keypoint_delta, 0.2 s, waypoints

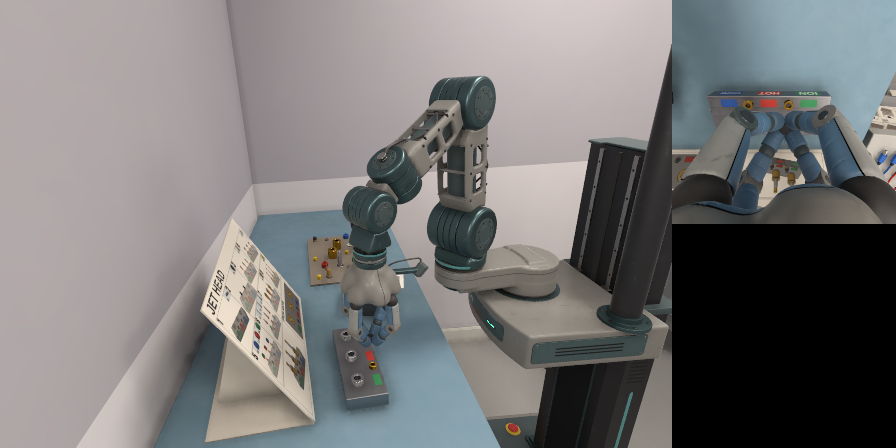R 39 462 602, -2 100 2, -61 1 -79, 9, tips 0 -13 158, 15 0 158, 0 15 158, -13 0 157. Base. Camera 568, -2 35 94, 100 6 0

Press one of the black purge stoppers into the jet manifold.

R501524496495500494505500508t500508496i489500495m501488494r508500496 B500500500
